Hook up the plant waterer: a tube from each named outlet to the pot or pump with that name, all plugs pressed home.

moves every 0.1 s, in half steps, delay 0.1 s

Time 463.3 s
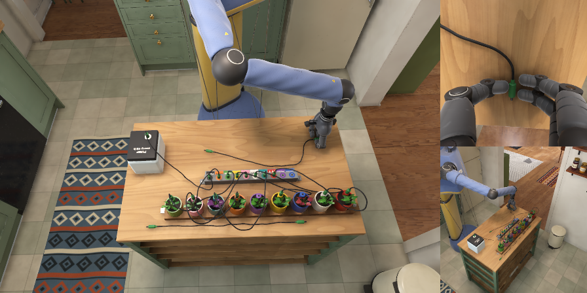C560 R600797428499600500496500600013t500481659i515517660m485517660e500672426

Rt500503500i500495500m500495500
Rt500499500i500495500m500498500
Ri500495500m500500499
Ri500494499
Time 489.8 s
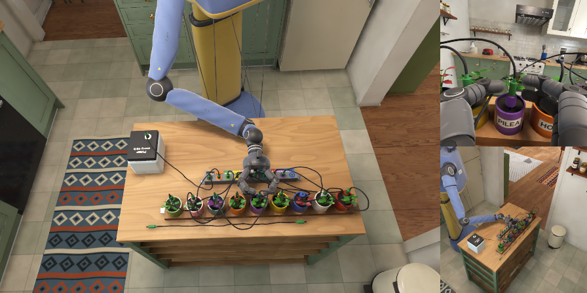C560 R525767350501499400400495499027t500474659i515523660m485525660e423743470

Rt500502500
Rt500502500m500498500
Rt500502500m500498500
hold
R499496522496492499500
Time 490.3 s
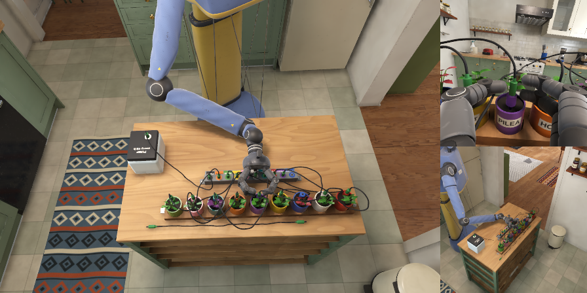C560 R525767350501499400400495499023t500477659i515523660m485522660e423743470

R498494546498482500500
R494482570498470502500
R492466584495460503500
R491454578491452507500
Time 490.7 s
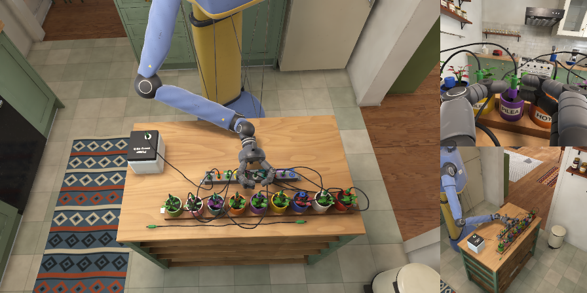C560 R524763363521499402402494479023t500477659i515523660m485521660e404735472

R492448559486450510500
R492444545484450510500m500501500
R486440538484448510500
R481438534486446512500
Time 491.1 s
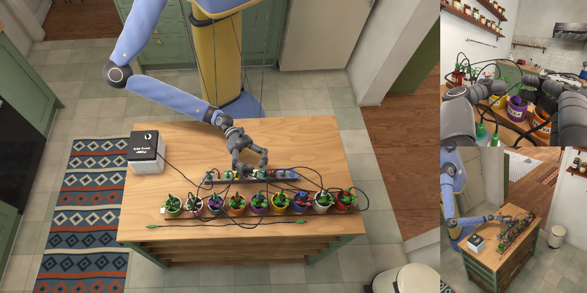C560 R523750375558492419419482444023t500477659i515523660m485522660e381714470

R477434531486446512500
R468428526486444512500
R457424520486438512500
R446420513488436514500
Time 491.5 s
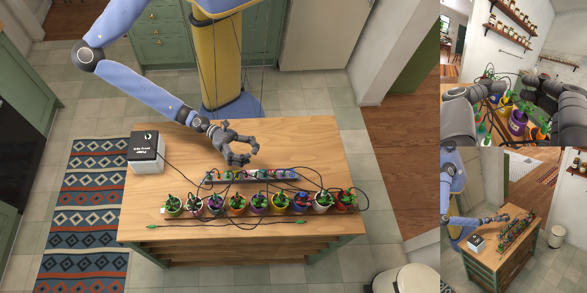C560 R517737380583491445445470422023t500477659i515523660m485522660e363686469

R433420503490434515500
R420420495492434515500
R407422487495438518500
R398420481497444518500
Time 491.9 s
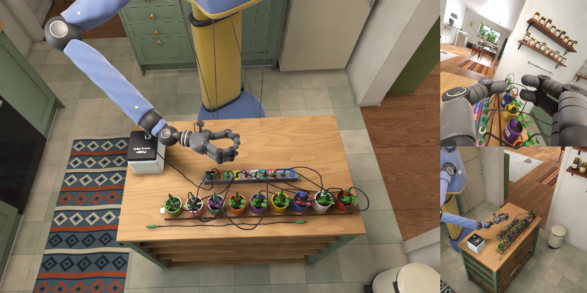C560 R500722380599500488489461408023t500477659i515523660m485522660e354664471

R394428479502452516500
R394434475506462513500
R405442474507472509500
R417454476507482509500
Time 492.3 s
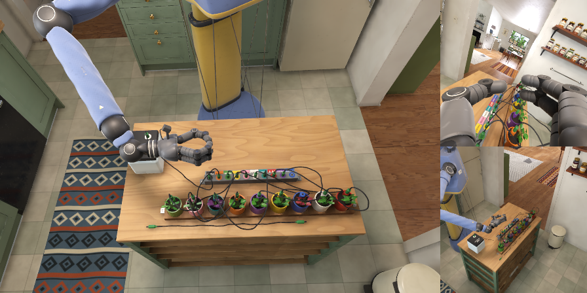C560 R478709375598509516519465408023t500477659i515523660m485522660e353655471

R421460475509488507500
R425466471509494507500
R432472470507500507500
R432476468507504509500
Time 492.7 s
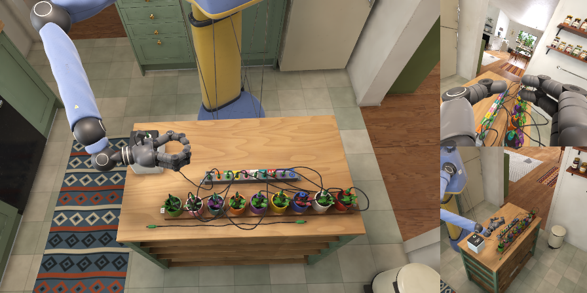C560 R461703368597513521524472407023t500477659i515523660m485522660e353652470

R430482466509508509500
R430484464508512511500
R432490464508514513500e506480487
R429494460508516517500
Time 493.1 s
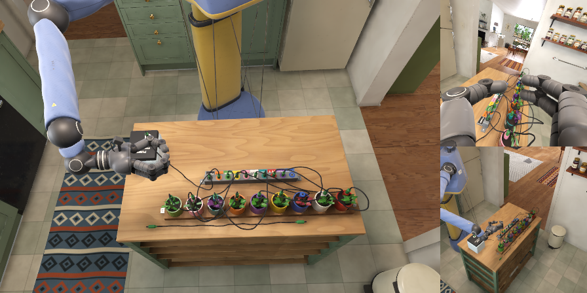C560 R446701359597519515518479404023t500477659i515523660m485522660e353648469

R424498455507520519500
R418504450507524523500
R431510460504522527500
R446514466504518527500
